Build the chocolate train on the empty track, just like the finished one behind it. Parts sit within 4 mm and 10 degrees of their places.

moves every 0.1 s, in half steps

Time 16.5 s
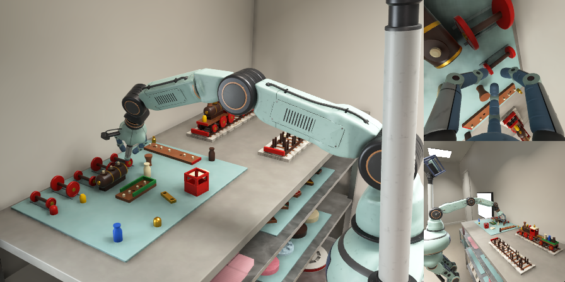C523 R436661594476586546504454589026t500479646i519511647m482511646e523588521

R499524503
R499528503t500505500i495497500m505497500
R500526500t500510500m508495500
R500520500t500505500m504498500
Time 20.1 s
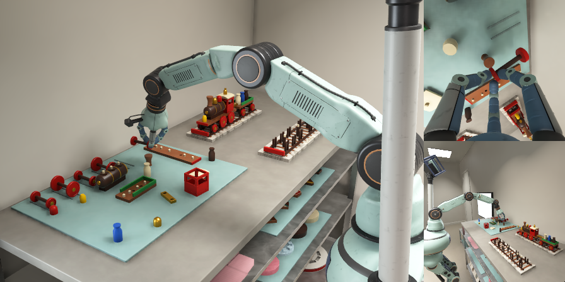C523 R457653599483592536496463593012t500486646i514508646m488506645e533570525

R602498524489496493500
R602498524487496494500
R602498524488498496500
R600498525491500496500
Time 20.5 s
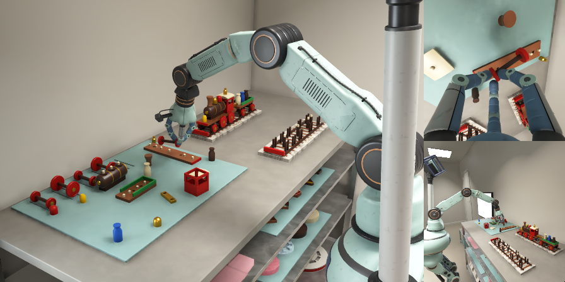C523 R480653604486595527492472596012t500486646i514508646m488506645e544560529

R602498524491500496500
R602498524490500499500
R603500525491502501500
R603498525493502500500
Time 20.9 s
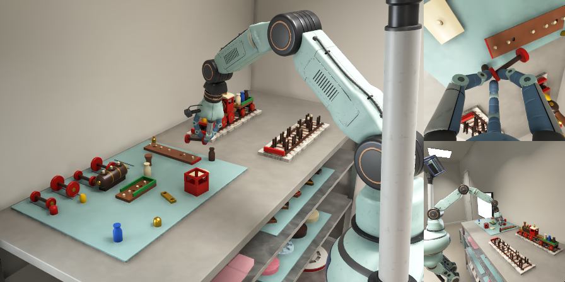C523 R502653609486597521492478597012t500486646i514508646m488506645e555553532

R604498523494502501500
R602498524495504503500
R603500525498504504500
R602498524498504504500
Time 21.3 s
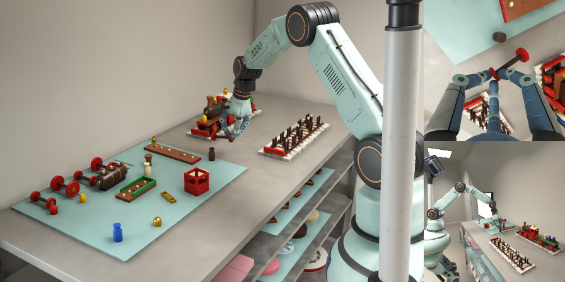C523 R525653614484597518495481598012t500486646i514508646m488506645e566548535

R601498522499506503500
R604498523500506504500
R604500523500506504500
R604500523502506503500
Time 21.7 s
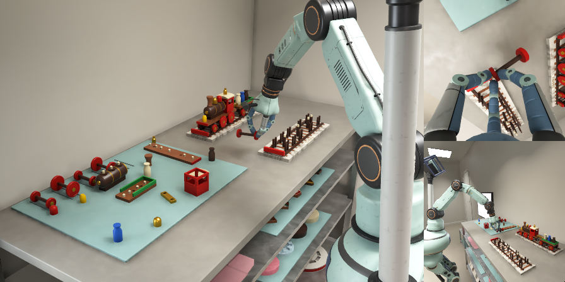C523 R548652619481597518499482598012t500486646i514508646m488506645e577545537

R604498523505508504500
R598498521505508504500
R585498520507506503500
R569502516506504501500
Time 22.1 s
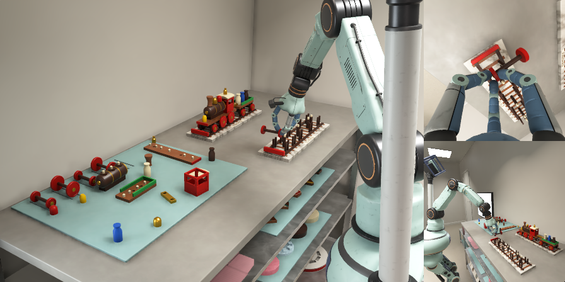C523 R569652624479595523505478597012t500486646i514508646m488506645e586543539

R546508509503504501500
R524512504
R509510504
hold
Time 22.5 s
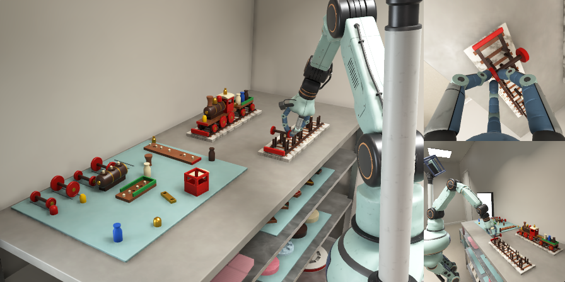C523 R576654626479595524507477597012t500486646i514508646m488506645e589544540

R500500500
hold
hold
hold
R499510498
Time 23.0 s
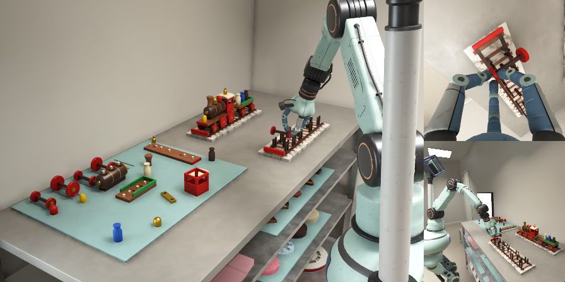C523 R576654626479595524507477597012t500486646i514508646m488506645e589544540

R498520497
R498524497
R499522498
R502522499501498502500
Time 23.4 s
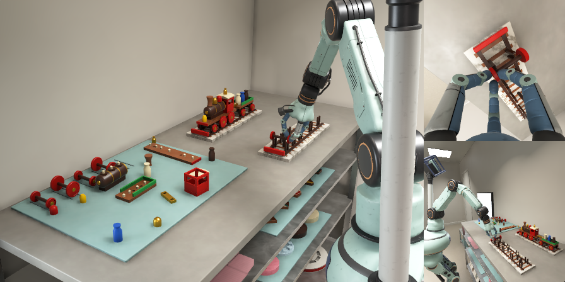C523 R576659625479595524506477597012t500486646i514508646m488506645e589546542

R502520499
R500520500500500500500
R500518500
R500512500
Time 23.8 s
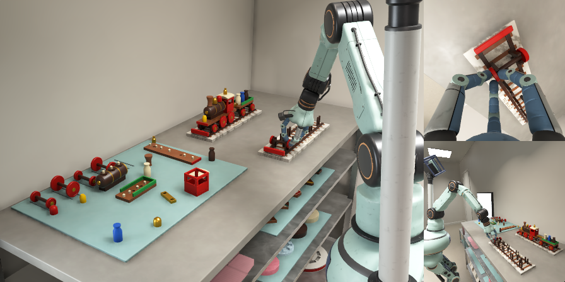C523 R576663625479595524506477597012t500486646i514508646m488506645e589548544

hold
R500500500
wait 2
Ri498499499m501501500
Rt500497501i501500500m498502501
Rt500494501i503502500m495504501
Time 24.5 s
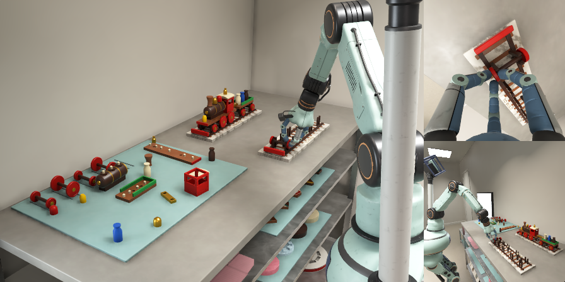C523 R576663625479595524506477597014t500485646i514508647m488506646e589548544

Rt500494501i504502500m494504501
Rt500496500
Rt500498500
hold
hold
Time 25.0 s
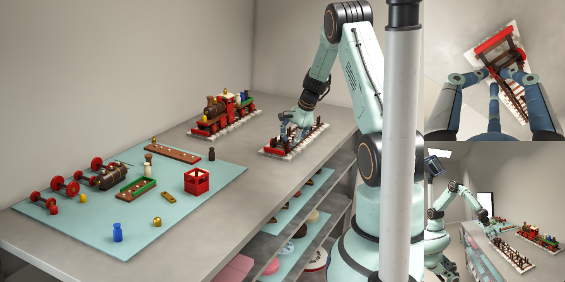C523 R576663625479595524506477597025t500480647i518510646m482510646e589548544

R500486500
R496468498t500497500i503502500m497502500
R481454493
R463450483496498500500
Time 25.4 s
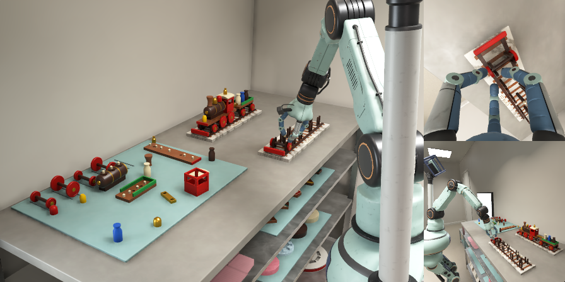C523 R573656624479595524506477597030t500477647i520512646m480511646e588545541

R437462471493498500500
R415482461490498499500
R405494458490496499500
R403498457493494500500
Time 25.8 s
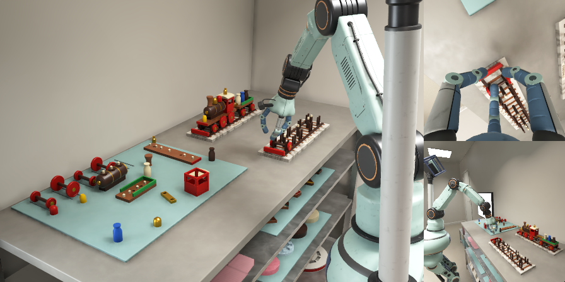C523 R555652615479596517503483599031t500477647i521512647m479512647e581542535

R402498455493496500500
R403500454493496500500
R402500455493494500500
R404500456494494499500
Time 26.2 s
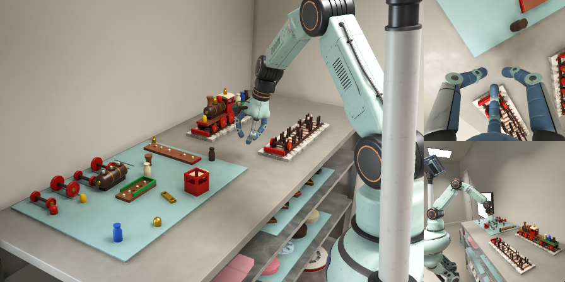C523 R533652605479597512500488599031t500477647i521512647m479512647e572542531

R403500454494496499500
R400500454496496500500
R400498454497496499500
R403498454497496499500
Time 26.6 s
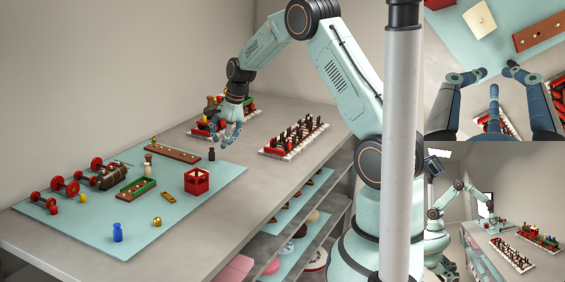C523 R511652595480598509497491599031t500477647i521512647m479512647e563543528

R403498454498496501500
R400500454500496500500
R402500455
R402498455501498502500
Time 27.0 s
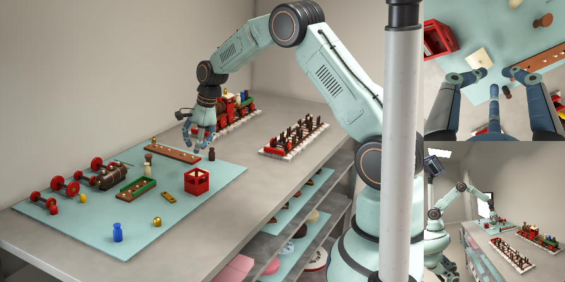C523 R489652585480598508495490599031t500477647i521512647m479512647e553547524

R403498454502498503500
R405500453
R403498454503500505500
R400498454503500505500
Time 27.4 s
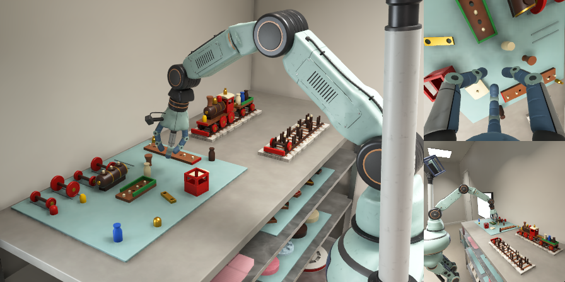C523 R468651574478597510494488599031t500477647i521512647m479512647e544552520

R403498454503502505500
R403500454504502507500
R400500454504502510500
R402498452504504510500
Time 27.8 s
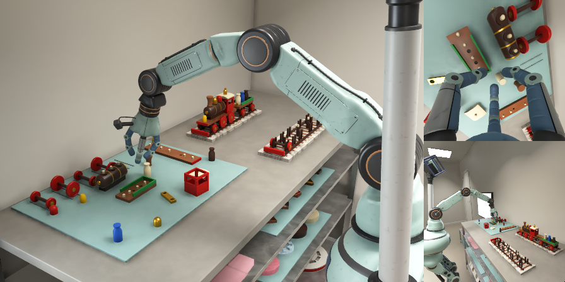C523 R446651564474596513497486599031t500477647i521512647m479512647e534559515

R402498452505504511500
R403498454506504513500
R403498454506506513500
R402498452505508516500
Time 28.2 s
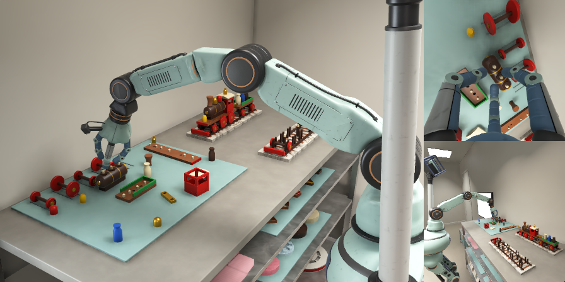C523 R424650554466592518503482598031t500477647i521512647m479512647e524570510

R403500454504508518500
R410502457504506518500
R427514465503506517500
R444528474501506513500
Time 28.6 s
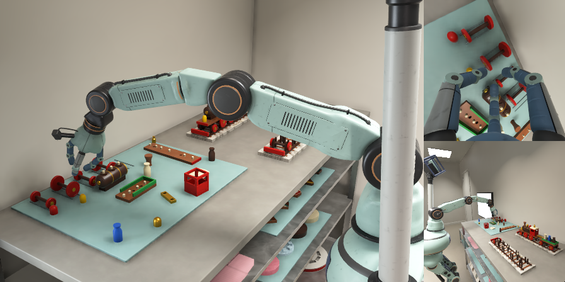C523 R406652545457587522510481598031t500477647i521512647m479512647e516585504

R468534487501502509500
R489530497
R497516499501500502500
R500508500
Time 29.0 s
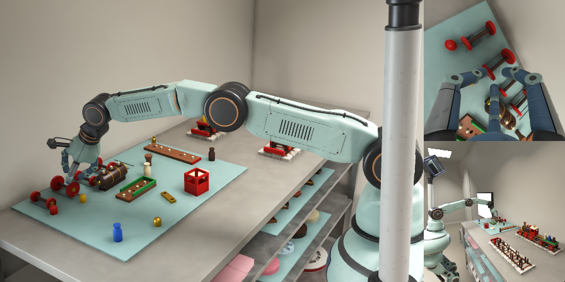C523 R403657544454586523511480597031t500477647i521512647m479512647e514592503

hold
hold
hold
R500510500
R501520502501500502500
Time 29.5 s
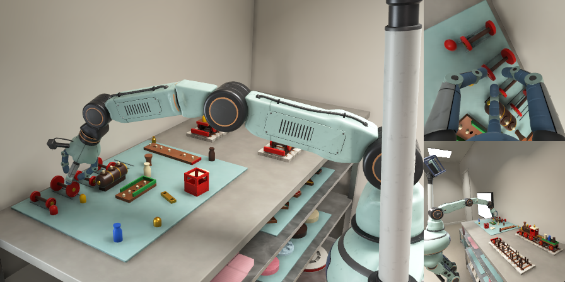C523 R403658544454586523511480597031t500477647i521512647m479512647e514592503

R501530502
R501534502t500505500i496497500m504498500
R500534500502500499500
R500524500t500505500i496497500m504498500
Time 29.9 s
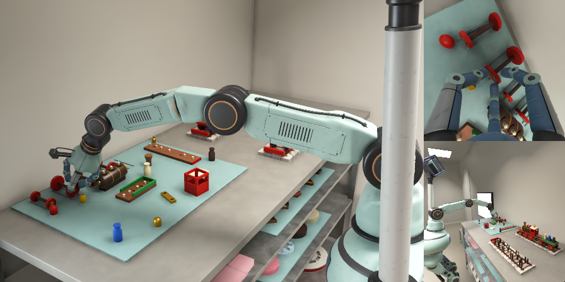C523 R404665545454586524511479597025t500480647i518510647m482511647e513594503

R500512500t500505500i495498500m504498500
Rt500505500i495498500m504498500
Rt500505500i495498500m504498500
Rt500506500i500500499m505497500
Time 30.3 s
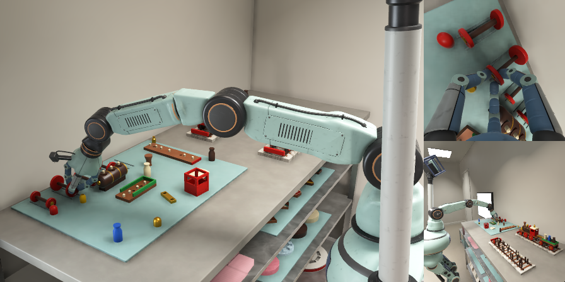C523 R404666545454586524511479597017t500485647i515509648m485508647e513595503

Rt500506500m505497500
Rt500506499m506497499
Rt500506499m506497499
R500500500t500506500m506497500
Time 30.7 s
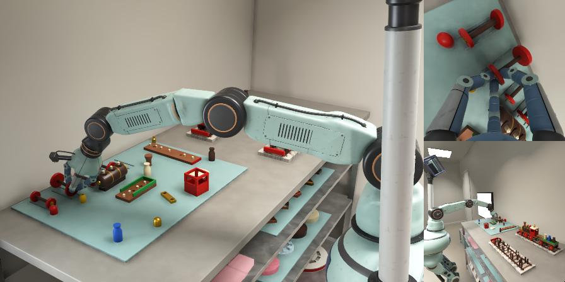C523 R404666545454586524511479597010t500492647i517510647m490505647e513595503

Rt500504500i499499500m505498500
Rt500501499
Rt500504497i494496497m505497496
Rm505497496
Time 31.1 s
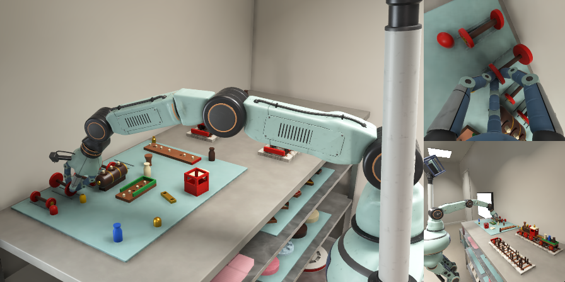C523 R404667545454586524511479597007t500493647i517510647m493504648e513595503

Rt500505498i493496497m506497496
Rt500505498
hold
hold
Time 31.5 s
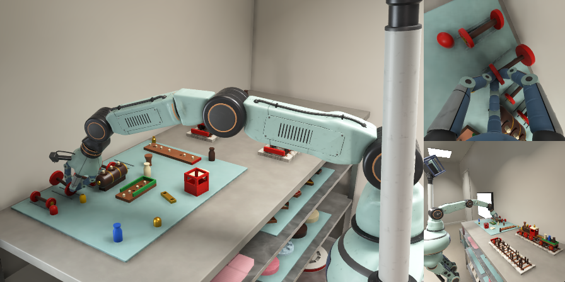C523 R404666545454586524511479597006t500494647i516510647m493504647e513595503

R500492500
R500482500
R502470499
R501466497
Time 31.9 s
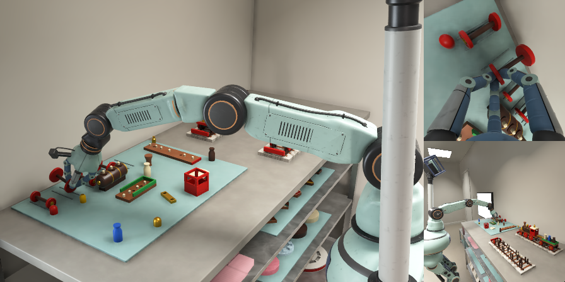C523 R404663544454586524511479597006t500494647i516510647m493504647e514593503

R499468498
R500478500
R500488500
hold
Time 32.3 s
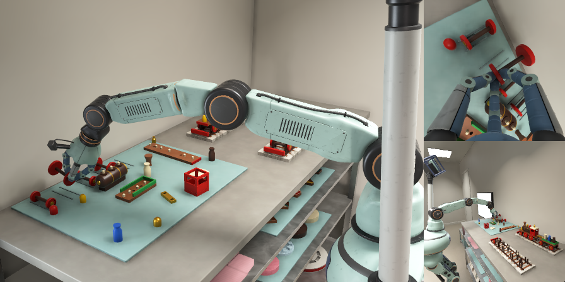C523 R404658544454586524511479597006t500494647i516510647m493504647e514590503

hold
hold
hold
R500486500
R504470502
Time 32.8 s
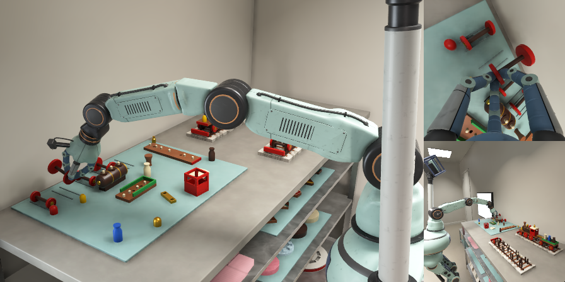C523 R404656544454586524511479597006t500494647i516510647m493504647e514590503

R514456508500500496500
R530450514497498492500
R555460527497496488500
R576478540497496483500
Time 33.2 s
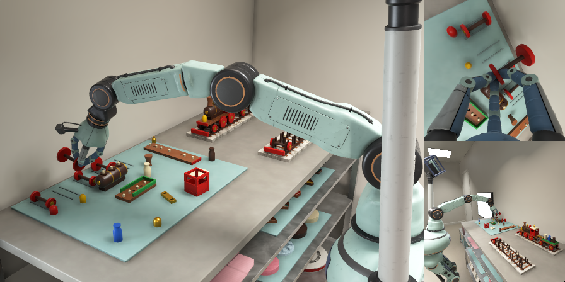C523 R413647549460589522508480598006t500494647i516510647m493504647e518580505

R588490547496494482500
R592496549496494482500
R591498547495496484500
R591498547495496484500
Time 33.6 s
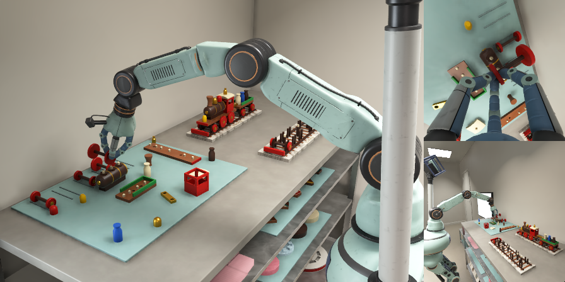C523 R433646559470594517502482598006t500494647i516510647m493504647e526567511

R591498547493496485500
R592500549494496487500
R593500548495498489500
R592498546494498490500
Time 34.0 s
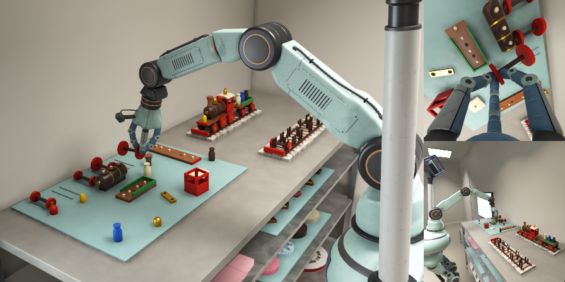C523 R454646570478597513498487599006t500494647i516510647m493504647e535558516

R591498547494498490500
R589498548493500493500
R589498548494500494500
R592498549494500494500
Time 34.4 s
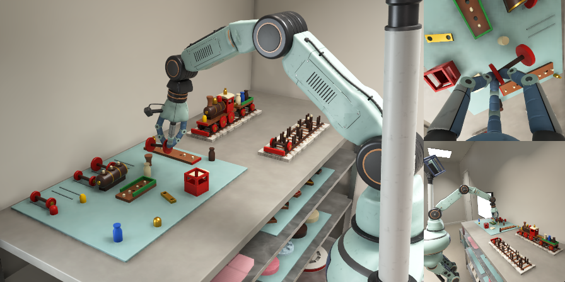C523 R474646580483598508497491600006t500494647i516510647m493504647e543553521

R593498548495500496500
R592500546495502496500
R591498547495502496500
R592498549496502498500
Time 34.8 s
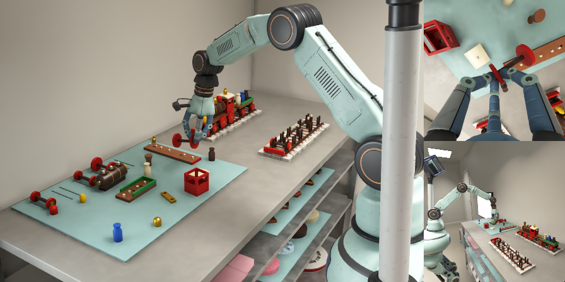C523 R494646591485599504498495600006t500494647i516510647m493504647e552549526

R592498549496502500500
R593498548496504500500
R592498549
R592500549498502501500
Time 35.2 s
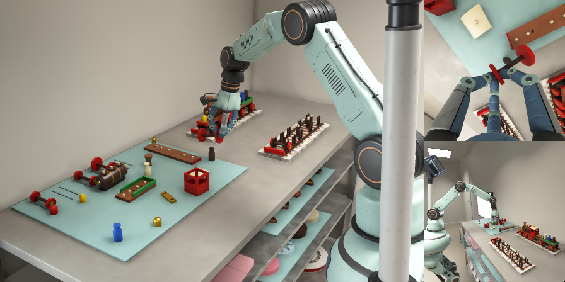C523 R515646601485599502500498600006t500494647i516510647m493504647e562547531

R593500548499504503500
R596498549499504503500
R592498546499504503500
R591500547501504502500
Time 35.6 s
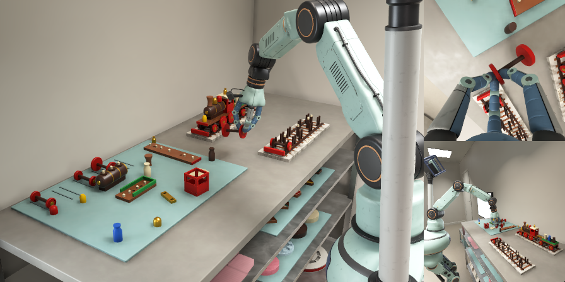C523 R535645612482598502503499600006t500494647i516510647m493504647e571546536

R592498549504504502500
R593498548505502504500
R593498548503502505500
R593498548505502504500
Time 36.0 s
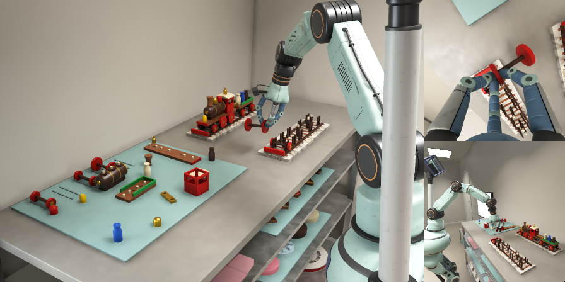C523 R556645622479598504505497600006t500494647i516510647m493504647e580548541

R591498547508502505500
R591498547508502505500
R592500546508502505500
R587502545509502504500
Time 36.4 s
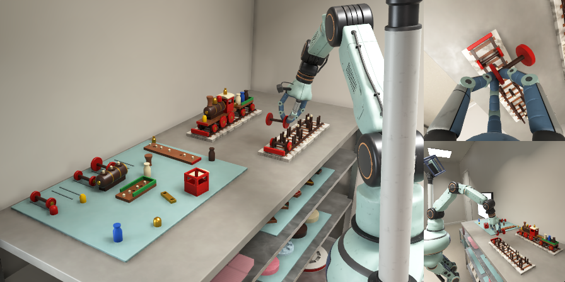C523 R576645633475596510506491599006t500494647i516510647m493504647e590551546

R569514535508500502500
R548528524506500501500
R527532516
R510528505503500501500
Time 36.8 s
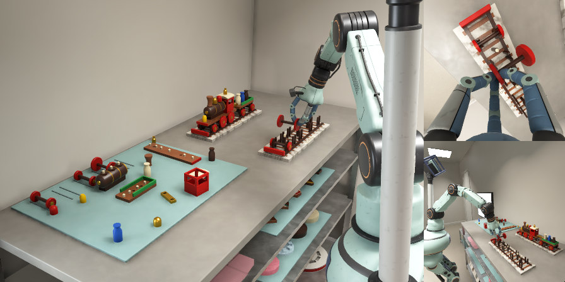C523 R585650638474596513506488599006t500494647i516510647m493504647e596555550

R502518499
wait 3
R500500500
hold
hold
